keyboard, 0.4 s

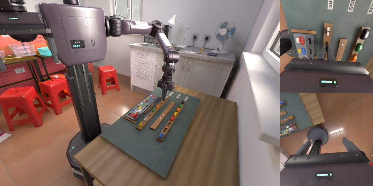R -306 114 354, 0 100 0, -75 0 -66, 110. L 191 475 770, 0 100 0, 83 0 -55, 6. Base. Camera 536, 2 50 86, 100 -3 0

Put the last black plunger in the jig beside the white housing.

L> a32 r19 s23
